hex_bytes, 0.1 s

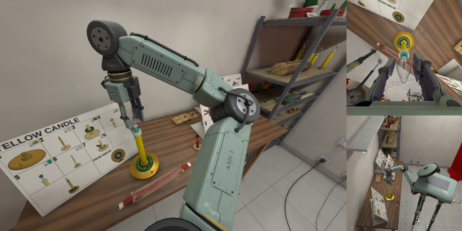R -145 260 331, 3 100 0, 41 -1 91, 44. Base. Camera 1343, 0 59 81, 100 0 0

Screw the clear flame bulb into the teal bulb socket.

800800800800800800C30800800800
